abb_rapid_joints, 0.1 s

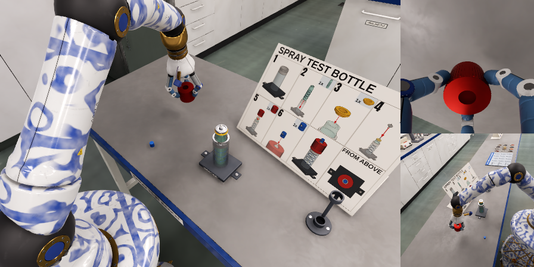R joints -29 38 18 82 -15 52 -67, 499 377 113, 14 11 -98, -48 88 3, 50, tips 0 -34 146, 29 17 146, -28 17 146. Torso joints 498. Base. Camera 223 -264 593, 32 63 -71, 87 -49 -4
MoveAbsJ [-28.8,38.4,18.5,81.6,-15.3,51.9,-67.4], vmax, fine, tool0;
g_MoveTo 50.2;
Set_thumb [0.0,-33.6,146.3];
Set_index [28.7,16.5,146.3];
Set_middle [-28.0,16.7,146.4];
Set_torso [497.8];
Set_base [0.0,0.0,0.0];

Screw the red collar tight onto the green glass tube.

MoveAbsJ [-21.3,26.5,21.8,97.1,-16.5,40.2,-78.3], vmax, fine, tool0;
g_MoveTo 35.7;
Set_thumb [0.0,-22.8,143.8];
Set_index [14.8,9.2,141.6];
Set_middle [-14.6,9.2,142.1];
Set_base [0.2,0.0,0.0];
